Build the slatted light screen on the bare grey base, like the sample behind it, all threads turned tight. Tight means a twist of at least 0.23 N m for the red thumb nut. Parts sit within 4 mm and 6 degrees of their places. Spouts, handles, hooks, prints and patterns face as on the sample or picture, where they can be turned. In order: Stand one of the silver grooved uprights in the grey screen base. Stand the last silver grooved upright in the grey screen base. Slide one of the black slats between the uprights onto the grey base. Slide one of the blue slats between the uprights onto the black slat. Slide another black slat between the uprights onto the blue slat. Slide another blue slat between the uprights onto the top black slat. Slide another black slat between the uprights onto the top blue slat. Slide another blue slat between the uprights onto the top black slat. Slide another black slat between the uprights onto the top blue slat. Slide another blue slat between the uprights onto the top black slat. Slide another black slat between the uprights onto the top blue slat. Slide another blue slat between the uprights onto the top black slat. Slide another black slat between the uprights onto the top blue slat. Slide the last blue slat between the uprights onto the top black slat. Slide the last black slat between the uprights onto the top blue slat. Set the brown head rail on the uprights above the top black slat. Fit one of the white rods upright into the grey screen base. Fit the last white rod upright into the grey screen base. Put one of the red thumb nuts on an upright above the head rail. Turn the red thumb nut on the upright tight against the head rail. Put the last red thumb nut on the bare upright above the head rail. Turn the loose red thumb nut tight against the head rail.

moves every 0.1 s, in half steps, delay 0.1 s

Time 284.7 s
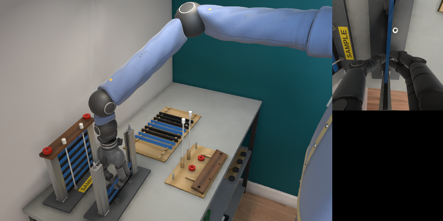C531 R441704457501600501592500461003t500487676i515512677m485512677e517563508

hold
Rt500508497i500494498m500494498
Rt500499500i500499500m500499500
Rt500499500i500501500m500501500
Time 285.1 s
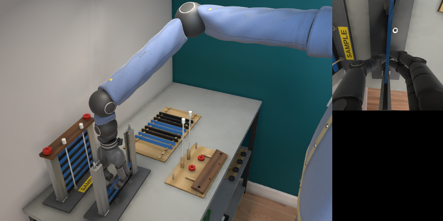C531 R441704457501600501592500461004t500486676i515512677m485512678e517563508

Rt500498500i500503500m500503500
Rt500497500i500504500m500504500
Ri500504500m500504500
Ri500502500
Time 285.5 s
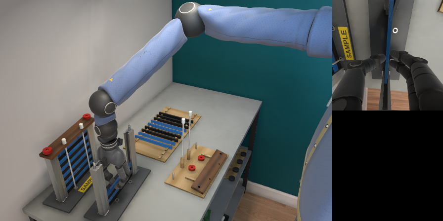C531 R441705457501600501592500461011t500483677i515516677m485515678e517563508

Rt500498500i500502500m500502500
Rm500502500
hold
R500484498t500499500i500501501
R500464498e498478500
R499438504500504500500e503460507
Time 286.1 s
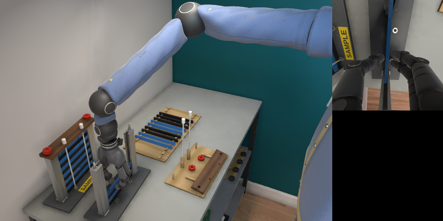C531 R441704457501600501592500461016t500480677i515518678m485519678e517562508

R495414517500512500500
R487400537500528498500
R478402557498542498500
R475408572498552498500
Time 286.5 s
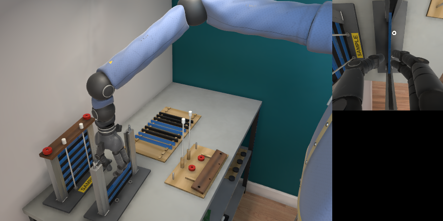C531 R439687461501600501588500452017t500480677i515519678m485519678e520552512

R477412580497554496500
R484422587497556496500e528476527
R499434598500556498500e535480534
R512452606500554500500e545482542
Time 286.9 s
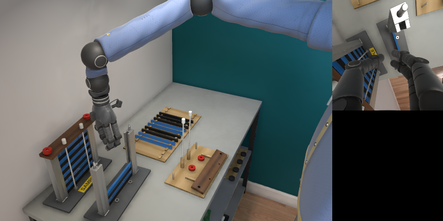C531 R435671476502600498567497426017t500480677i515519678m485519678e527545519

R526472611500552500500e546474540
R534488614500548498500e549486541
R540496612500544498500e551506545
R542502610498544500500e556516548
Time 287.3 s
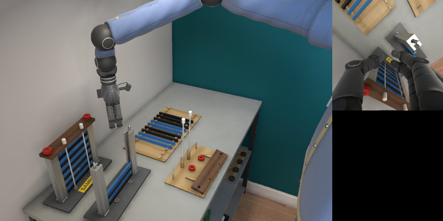C531 R438663499501600497532497405017t500480677i515519678m485519678e538540529

R544504610500544500500e556524546
R546506609500540500500e555524542
R549512605500538500500e554522538
R555518604500534500500e554526536
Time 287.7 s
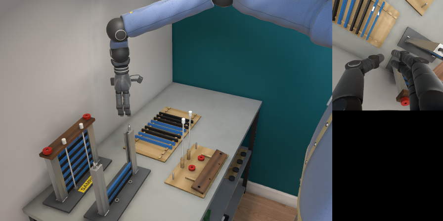C531 R448664527500600495497495400017t500480677i515519678m485519678e551543540

R558526599500528500500e551528533
R561534594500522500500e551530531
R564542587500518500500e550532529
R565548585500514500500e550534529
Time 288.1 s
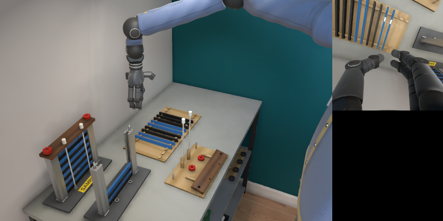C531 R458669547499600494477494403017t500480677i515519678m485519678e564548548

R567550583500512502500
R569552580502510502500
R570552580502510500500
R570552580500510500500
